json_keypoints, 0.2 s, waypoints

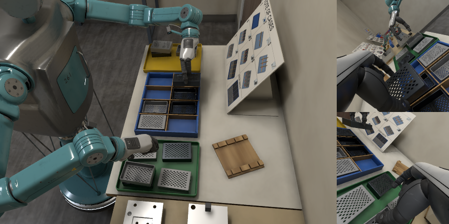R 464 -294 116, -2 24 -97, 92 38 8, 42, tips 15 7 125, 15 85 126, 6 44 75. L 574 31 137, 1 -30 -95, -3 95 -30, 41, tips 15 -8 124, 15 -83 126, 7 -45 62. Base. Camera 647 -716 826, -13 63 -76, 99 11 -8
{"right": {"points": [465.7, -323.3, 232.2, 435.3, -305.9, 113.3, 492.4, -282.0, 118.4], "thumb": [14.9, 7.3, 124.6], "index": [14.9, 85.3, 125.6], "middle": [6.2, 43.5, 74.8]}, "left": {"points": [572.9, 66.3, 251.2, 573.6, 59.8, 127.5, 575.4, 1.2, 145.8], "thumb": [15.2, -7.7, 124.2], "index": [15.4, -83.4, 125.7], "middle": [6.5, -44.9, 62.3]}, "base": [0.0, 0.0, 0.000]}

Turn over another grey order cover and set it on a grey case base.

{"right": {"points": [450.1, -328.2, 211.8, 420.4, -328.5, 91.5, 477.9, -305.1, 93.3], "thumb": [15.0, 7.5, 124.6], "index": [14.8, 85.5, 125.6], "middle": [6.2, 43.6, 75.2]}, "left": {"points": [574.9, 51.4, 235.8, 573.3, 57.2, 113.8, 574.1, 11.6, 120.3], "thumb": [15.1, -18.8, 124.1], "index": [16.0, -73.1, 125.2], "middle": [6.6, -45.0, 62.2]}, "base": [0.1, 0.0, 0.000]}
